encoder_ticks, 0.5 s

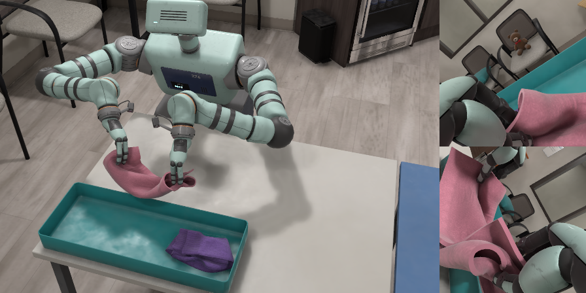R joints 102 57 -54 110 78 -73 53, 636 -30 135, 37 8 -92, 65 68 33, 4, tips 17 33 103, 19 50 106, 3 49 105. L joints 98 54 -45 105 88 -129 124, 666 149 133, 24 -2 -97, -91 -35 -22, 2, tips 12 -27 105, 17 -42 105, 2 -40 106. Torso joints 65. Base. Camera 1551 566 1072, -73 -24 -64, -31 95 0
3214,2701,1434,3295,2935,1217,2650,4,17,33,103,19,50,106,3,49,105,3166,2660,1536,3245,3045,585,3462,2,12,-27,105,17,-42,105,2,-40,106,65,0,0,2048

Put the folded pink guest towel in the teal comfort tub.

3200,2660,1459,3039,3037,1337,2305,0,15,50,96,17,36,100,3,42,102,3221,2523,1510,2998,2905,671,3390,0,15,-52,95,16,-25,97,5,-32,101,65,0,0,2048
